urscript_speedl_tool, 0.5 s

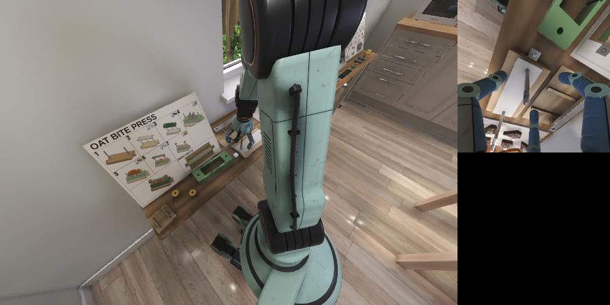R 56 552 485, -2 99 12, -67 -10 74, 93, tips 0 -57 147, 46 27 146, -46 27 147. Base. Camera 628, 0 81 59, 100 0 0

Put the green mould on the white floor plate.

speedl(in_tool([0.209, 0.013, -0.026, -0.06, 0.05, 0.05]), a=5)
rq_move(89)
set_thumb([0.000, 0.000, 0.000])
set_index([0.000, 0.000, 0.000])
set_middle([0.000, 0.000, 0.000])
set_base([0.000, 0.000, 0.000])
